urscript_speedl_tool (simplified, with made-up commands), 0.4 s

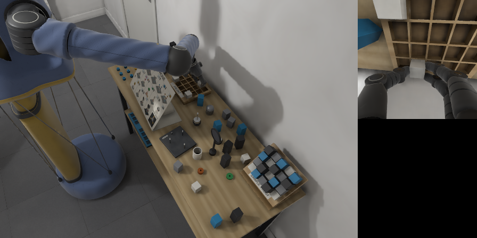R 145 1237 1251, 34 93 9, -46 8 89, 30, tips 0 -27 176, 15 26 178, -15 26 177. Base. Camera 1296, 0 79 61, 100 0 0

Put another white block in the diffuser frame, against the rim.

speedl(in_tool([0.002, 0.000, 0.001, 0.00, 0.00, 0.00]), a=5)
rq_move(203)
set_thumb([0.000, -0.059, 0.022])
set_index([0.000, 0.047, 0.015])
set_middle([0.000, 0.046, 0.015])
set_base([0.000, 0.000, 0.000])
